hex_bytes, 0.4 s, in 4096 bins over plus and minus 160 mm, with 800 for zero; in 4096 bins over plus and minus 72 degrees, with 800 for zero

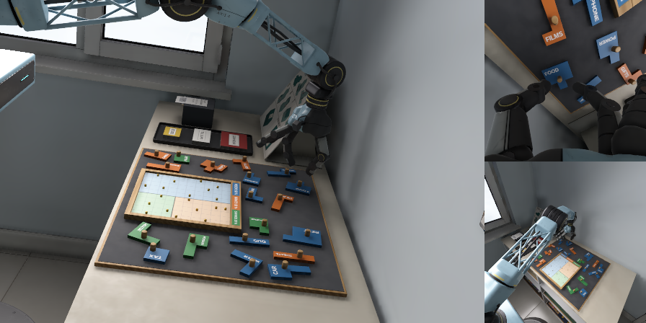R 261 611 1486, -6 100 4, -80 -7 60, 40, tips 0 -39 176, 30 125 157, 0 24 178, -30 125 157. Base. Camera 706, 6 39 92, 99 -15 0

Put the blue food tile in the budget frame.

7B879A86D8058057D1DC780083B7F48008008008007B07F3800800800800800800
